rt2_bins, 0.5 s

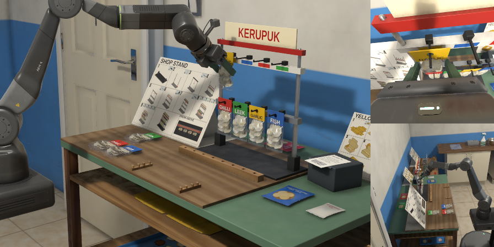R 702 -334 299, 76 -1 -66, -1 -100 0, 63. Base. Camera -591 -1712 617, 61 75 -26, 78 -63 1

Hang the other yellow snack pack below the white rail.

0 128 128 126 128 128 128 73 128 128 128
